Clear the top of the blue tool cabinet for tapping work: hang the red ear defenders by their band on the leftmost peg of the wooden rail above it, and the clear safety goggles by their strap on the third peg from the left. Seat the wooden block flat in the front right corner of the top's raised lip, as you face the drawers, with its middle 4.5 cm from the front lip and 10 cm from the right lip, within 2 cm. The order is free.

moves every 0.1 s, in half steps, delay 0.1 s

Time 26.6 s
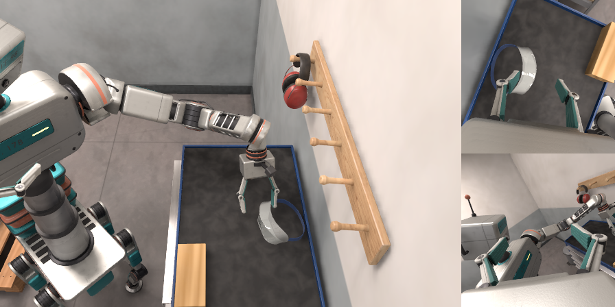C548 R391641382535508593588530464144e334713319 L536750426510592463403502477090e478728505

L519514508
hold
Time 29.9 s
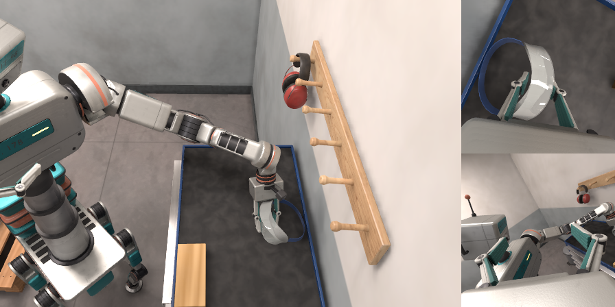C548 R391641382535508593589530464144e334713319 L541770420510593464404500474047e475735497

L501440502500500479500
L499444504502500466500
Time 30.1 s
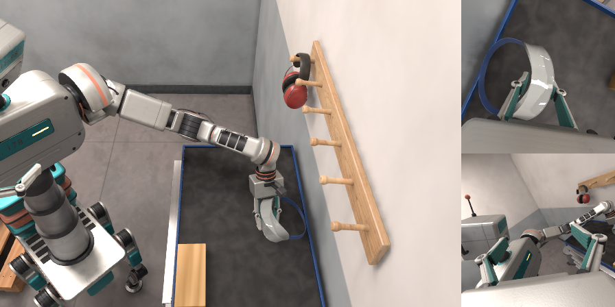C548 R391641382535508593589530464144e334713319 L542766420514592463404504474047e475735498

L498448507502500455500
L497450509503502449500
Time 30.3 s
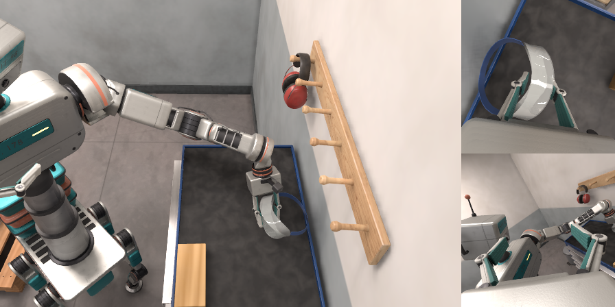C548 R391641382535508593589530464144e334713319 L542762420524590464405515474047e475736502

L495448512502504447500
L492444515504504446500
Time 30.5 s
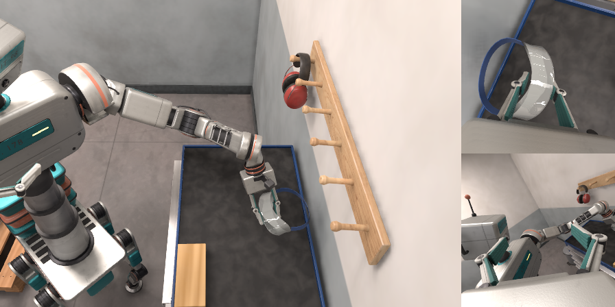C548 R391641382535508593589530464144e334713319 L541758421536586465408528474047e474738507

L492442519504504446500e489520552
L490438522506504448500
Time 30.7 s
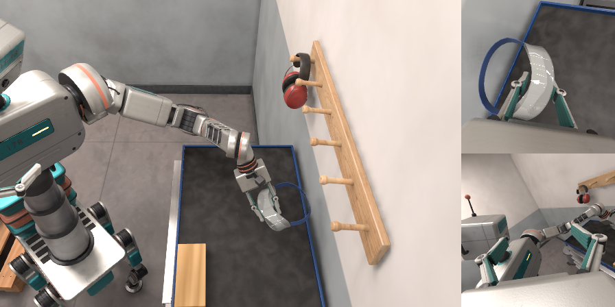C548 R391641382535508593589530464144e334713319 L541753422548581466412542476047e474739511

L488434523506506448500
L488430527508506447500
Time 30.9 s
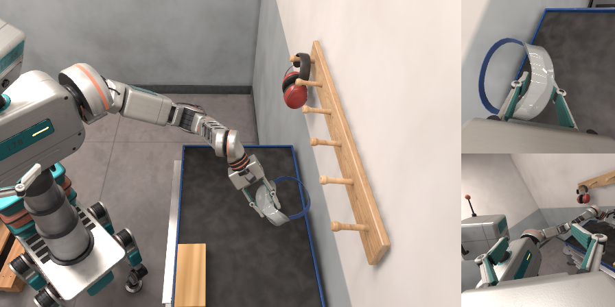C548 R391641382535508593589530464144e334713319 L540748424559574466419554477047e473740515

L488428529508506447500
L489424531508506445500
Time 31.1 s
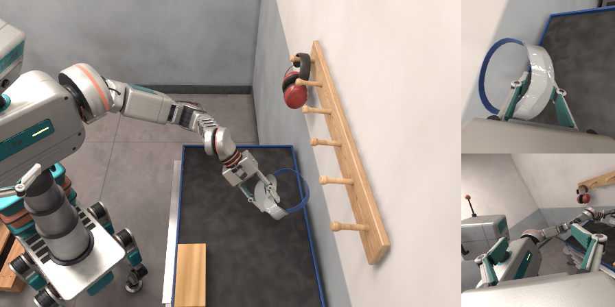C548 R391641382535508593589530464144e334713319 L539743426568565467427566480047e472740519

L489420533508506447500
L488418535508506447500
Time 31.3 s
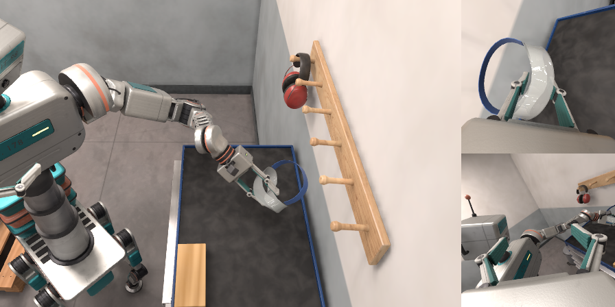C548 R391641382535508593589530464144e334713319 L538737429576556467437576483047e471740523

L491412538510504446500
L492410540510504446500
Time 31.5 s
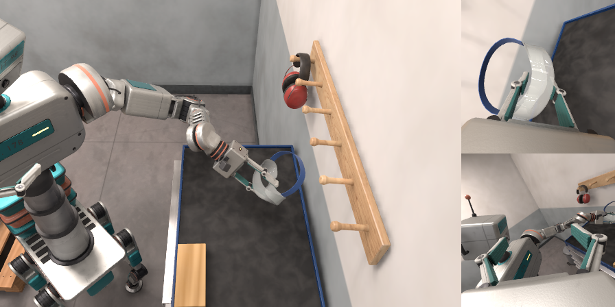C548 R391641382535508593589530464144e334713319 L537731432583545467448584486047e471738528

L494406542510506446500
L497404543510506446500
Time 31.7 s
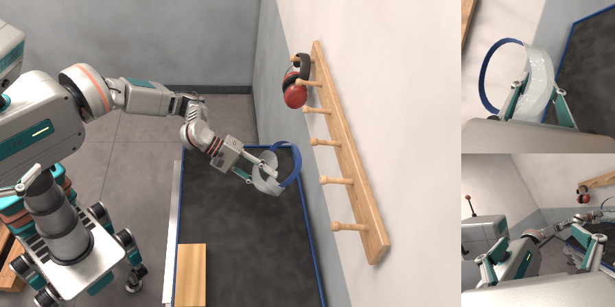C548 R391641382535508593589530464144e334713319 L537723435588534468461591489047e470736532

L501400544510506446500
L506398546510504446500
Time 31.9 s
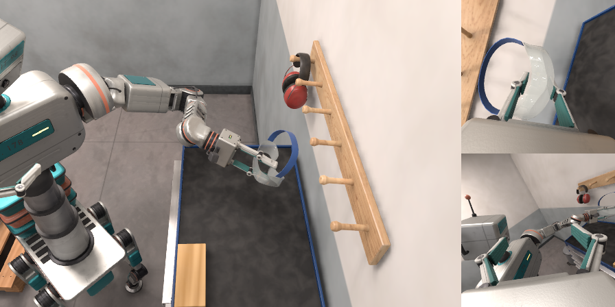C548 R391641382535508593589530464144e334713319 L537716439592522467474596492047e469734538

L513396546510504446500
L521398546511504448500
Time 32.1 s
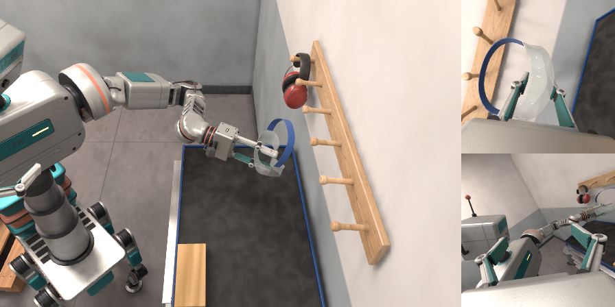C548 R391641382535508593589530464144e334713319 L538708442594510467488599495047e468730543

L528406541510504451500
L536426533508502458500
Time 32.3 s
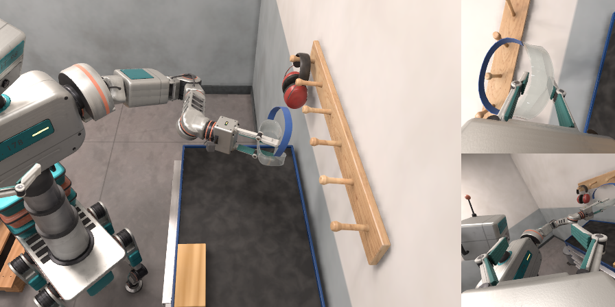C548 R391641382535508593589530464144e334713319 L540700446594498466501600498047e467726548

L536448522505502469500
L529472512502502480500
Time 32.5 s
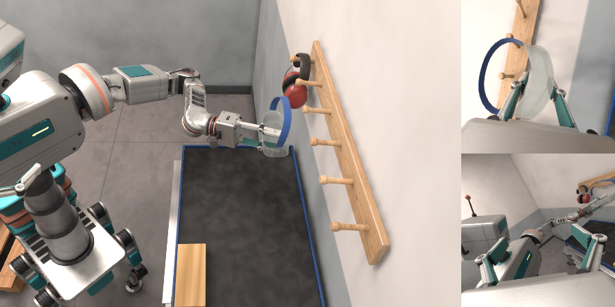C548 R391641382535508593589530464144e334713319 L543695448593490465511599500047e466723551

hold
L508494504501500496500
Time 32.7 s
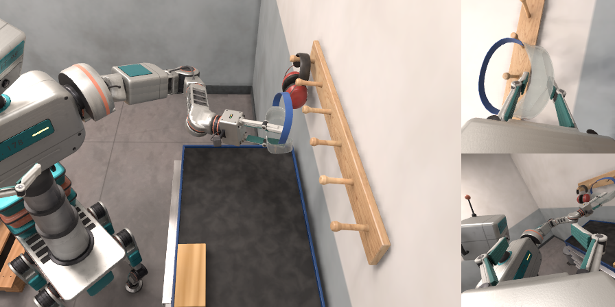C548 R391641382535508593588530464144e334713319 L544694448593486465515599500047e466722552

hold
hold
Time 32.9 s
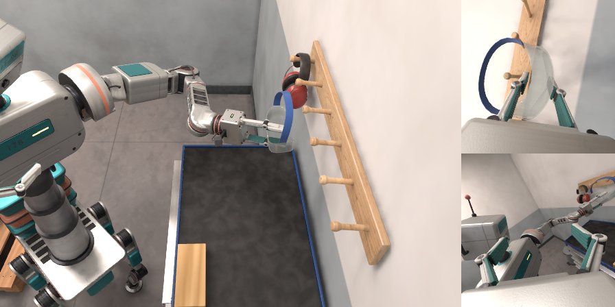C548 R391641382535508593589530464144e334713319 L545694449592486465515599500047e466722552

L500500500
L502500499
L513500500
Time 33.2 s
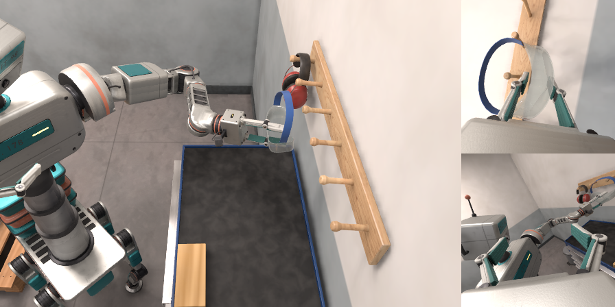C548 R391641382535508593589530464144e334713319 L545694449593486465515599500047e466722552

L530500501
L553500502
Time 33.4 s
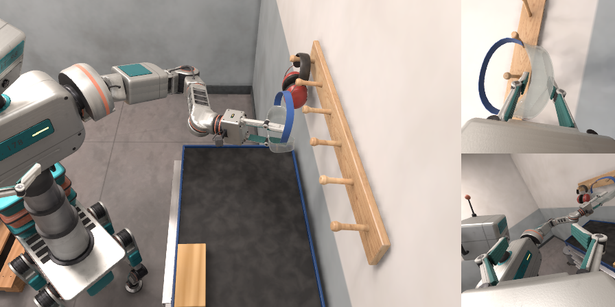C548 R391641382535508593589530464144e334713319 L546694449593486465515599500047e466723551

L574500502
L589500503
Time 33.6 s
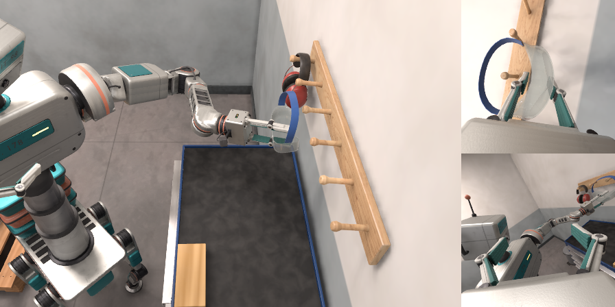C548 R391641382535508593588530464144e334713319 L551694449593486465515599500047e466723550

L595504503
L587516502
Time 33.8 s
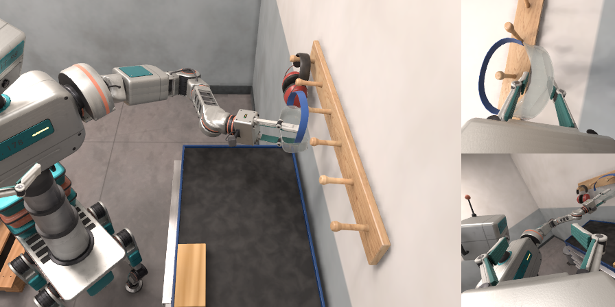C548 R391641382535508593588530464144e334713319 L559694449593486465515599500047e467724548

L570530501e507512481
L544538501
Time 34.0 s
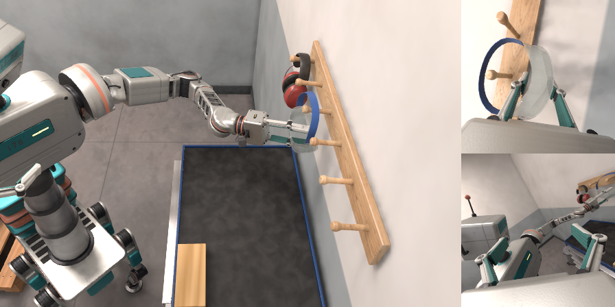C548 R391641382535508593588530464144e334713319 L565695449593486465515599500047e468725546

L523540501
L509530501
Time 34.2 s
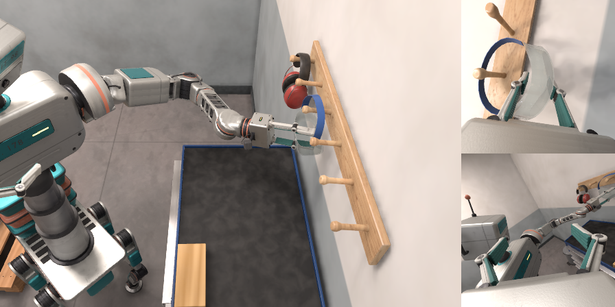C548 R391641382535508593588530464144e334713319 L568698449593486465516599500047e468726545

hold
hold
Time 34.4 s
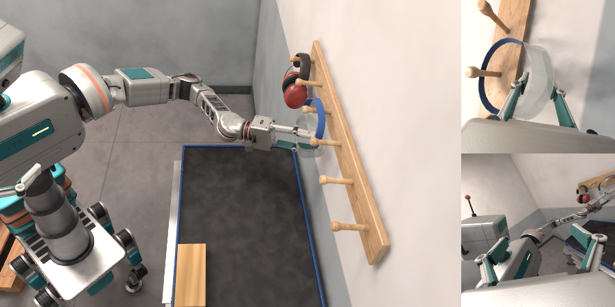C548 R391641382535508593588530464144e334713319 L568701449592486465516599500047e468727545

hold
hold
L500500500500500500533
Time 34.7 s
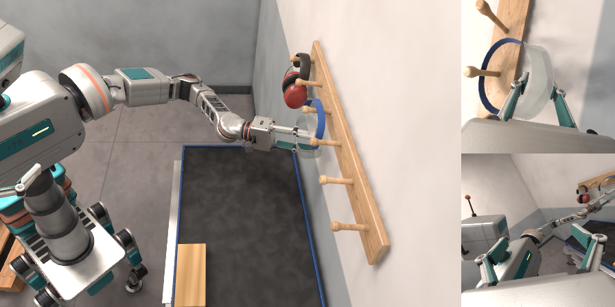C548 R391641382535508593589530464144e334713319 L568701449593486465515599500047e468727545

hold
hold
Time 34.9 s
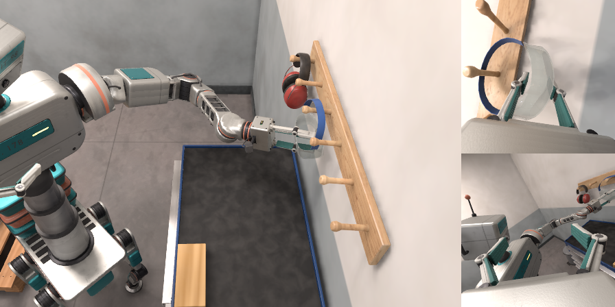C548 R391641382535508593589530464144e334713319 L568701449593486465515599500056e468727545

hold
hold
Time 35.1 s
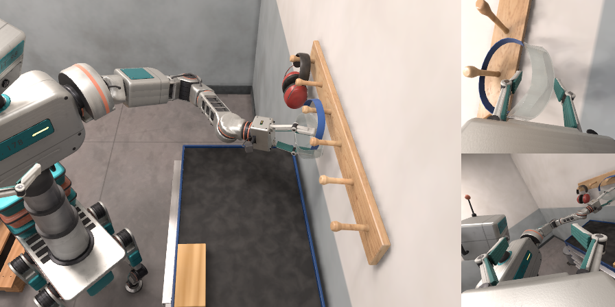C548 R391641382535508593589530464144e334713319 L568701449593486465515599500080e468727545

hold
L492502502
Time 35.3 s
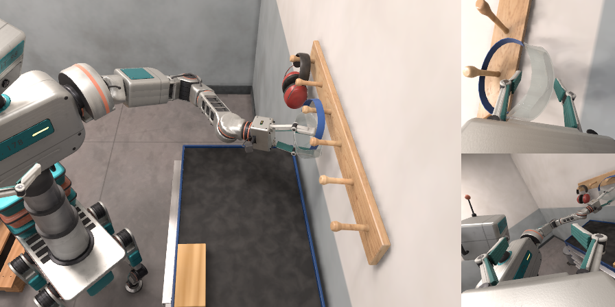C548 R391641382535508593589530464144e334713319 L568701449593486465515599500080e468727545

L477504507
L455508516
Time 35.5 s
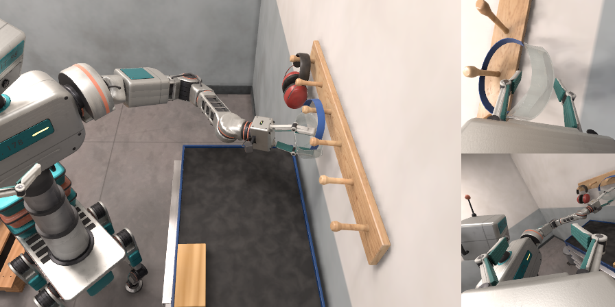C548 R391641382535508593589530464144e334713319 L567701450593486465515599500080e468727546

L431512528
L407512532500500500520
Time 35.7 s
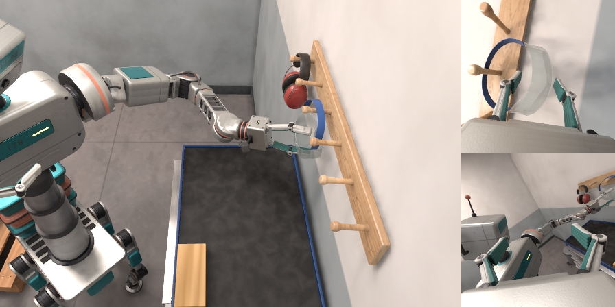C548 R391641382535508593589530464144e334713319 L563702451593486465515599500080e466725550

L386510530
L374508521500500500540
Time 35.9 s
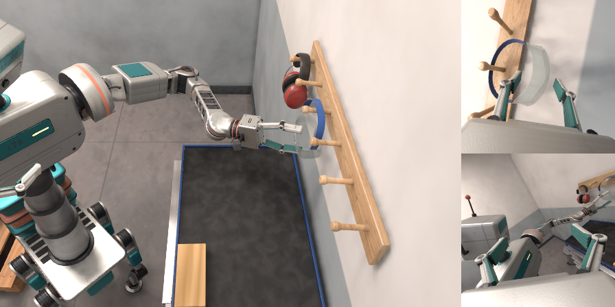C548 R391641382535508593589530464144e334713319 L555703454593486465515599500091e464721555

L375504510500500500540
L390502504500500500528
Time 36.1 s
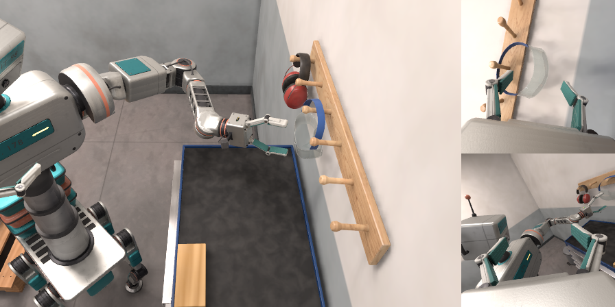C548 R391641382535508593589530464144e334713319 L545703455592486465515599500131e461717559

L411502499
L439502499
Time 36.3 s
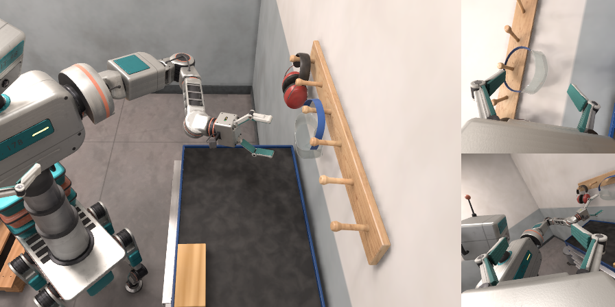C548 R391641382535508593589530464144e334713319 L537703455592486465515599500144e461714561

hold
hold
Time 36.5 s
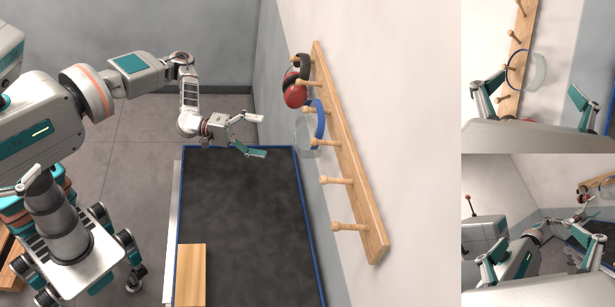C548 R391641382535508593589530464144e334713319 L533703455592486465515599500144e460714562

hold
L498500501
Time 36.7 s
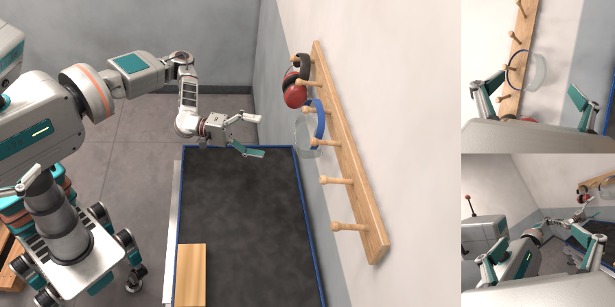C548 R391641382535508593589530464144e334713319 L533703455592486465515599500144e460714562

hold
hold
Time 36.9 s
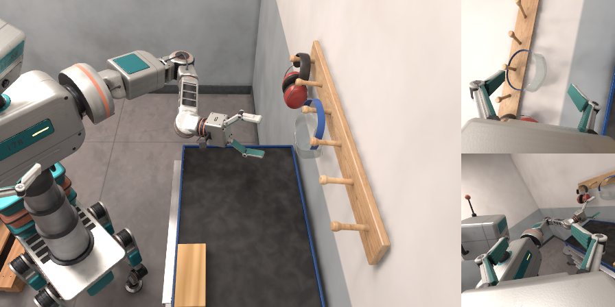C548 R391641382535508593589530464144e334713319 L532703455592486465515599500144e460714562

hold
hold
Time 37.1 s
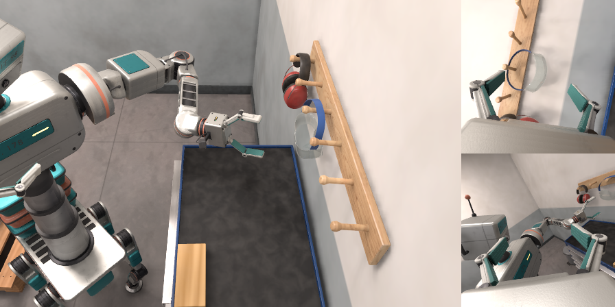C548 R391641382535508593589530464144e334713319 L532703455592486465515599500144e460713562

hold
hold
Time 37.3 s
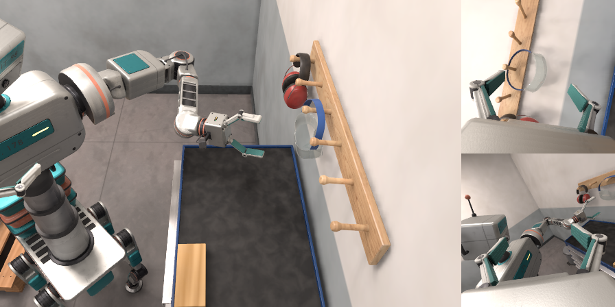C548 R391641382535508593589530464144e334713319 L532703455592486465515599500144e460713562

hold
hold
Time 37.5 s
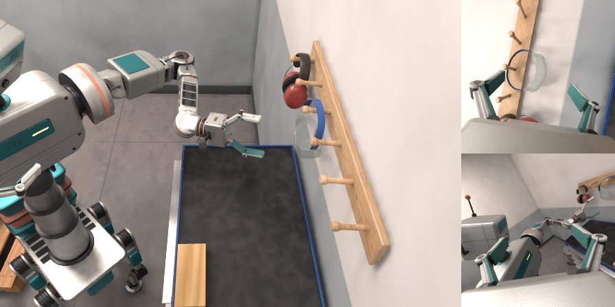C548 R391641382535508593589530464144e334713319 L532703455592486465515599500144e460713562

done
